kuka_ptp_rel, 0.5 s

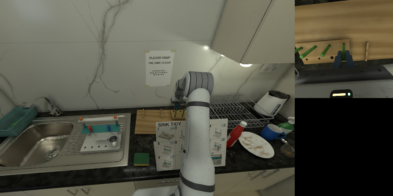R joints 14 45 81 0 54 -9, 673 -152 1005, 0 0 -100, 8 100 0, 11. Torso joints 589. Base. Camera 11 143 1634, 79 -6 -61, -8 -100 0

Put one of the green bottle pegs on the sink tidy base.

PTP_REL {A1 -4.98, A2 -10.75, A3 8.49, A4 0.00, A5 2.12, A6 4.49}
GRIP(0.2)
